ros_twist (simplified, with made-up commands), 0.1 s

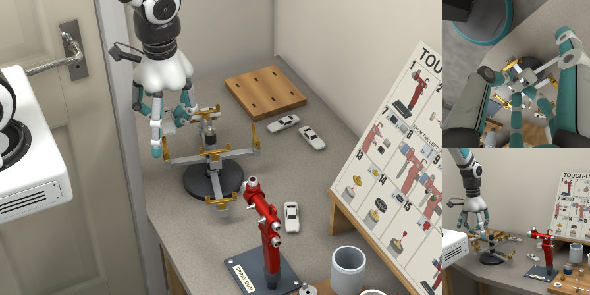R 383 39 171, 0 1 -100, 96 -27 0, 25, tips 0 -21 146, 89 -29 145, 11 17 146, -12 17 146, -90 -29 145. Base. Camera 68 -989 1030, 28 70 -66, 91 -41 -4

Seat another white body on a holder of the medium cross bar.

twist: {linear: {x: -0.004, y: -0.033, z: -0.013}, angular: {x: 0.02, y: 0.04, z: -0.01}}
gripper: {position: 0.010}
thumb: {thumb_x: 0.000, thumb_y: 0.000, thumb_z: 0.000}
index: {index_x: 0.000, index_y: 0.000, index_z: 0.000}
middle: {middle_x: 0.000, middle_y: 0.000, middle_z: 0.000}
ring: {ring_x: 0.000, ring_y: 0.000, ring_z: 0.000}
little: {little_x: 0.000, little_y: 0.000, little_z: 0.000}
cmd_vel: {linear: {x: 0.000, y: 0.000}, angular: {z: 0.00}}
